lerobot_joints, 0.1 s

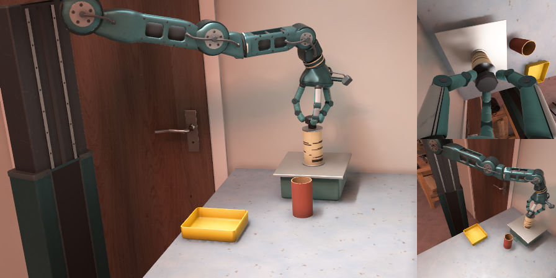R joints -47 67 24 7 -64 162, 501 448 1104, -7 -19 -98, -45 -87 20, 42, tips 0 -30 152, 25 15 153, -25 14 153. Torso joints 835. Base. Camera 1188 -1131 1570, -53 80 -28, 84 53 -8
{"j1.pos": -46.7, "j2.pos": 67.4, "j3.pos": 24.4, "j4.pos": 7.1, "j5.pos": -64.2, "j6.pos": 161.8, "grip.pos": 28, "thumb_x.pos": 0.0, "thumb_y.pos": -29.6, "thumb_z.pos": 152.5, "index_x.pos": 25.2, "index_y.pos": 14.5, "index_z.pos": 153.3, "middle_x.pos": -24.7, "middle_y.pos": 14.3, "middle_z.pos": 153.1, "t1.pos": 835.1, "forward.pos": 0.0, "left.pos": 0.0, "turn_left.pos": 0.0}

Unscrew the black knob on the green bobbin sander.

{"j1.pos": -46.8, "j2.pos": 68.0, "j3.pos": 23.2, "j4.pos": 12.9, "j5.pos": -66.5, "j6.pos": 145.5, "grip.pos": 18, "thumb_x.pos": 0.0, "thumb_y.pos": -24.6, "thumb_z.pos": 150.5, "index_x.pos": 16.2, "index_y.pos": 9.5, "index_z.pos": 149.3, "middle_x.pos": -16.7, "middle_y.pos": 9.3, "middle_z.pos": 149.1, "t1.pos": 835.1, "forward.pos": 0.0, "left.pos": 0.0, "turn_left.pos": 0.0}
